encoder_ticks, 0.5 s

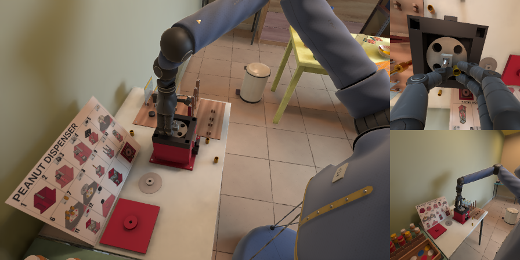R joints 124 21 -116 104 -68 27 62, 736 -31 158, -1 3 -100, -32 95 3, 6, tips 0 -15 176, 15 14 178, -15 13 178. Torso joints 499. Base. Camera 402 451 788, 28 -61 -74, -89 -46 5
3456,2292,725,3235,1273,2359,2758,6,0,-15,176,15,14,178,-15,13,178,499,0,0,2048

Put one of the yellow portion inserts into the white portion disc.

3455,2293,726,3235,1273,2358,2758,15,0,-20,177,15,18,178,-15,17,178,498,0,0,2048
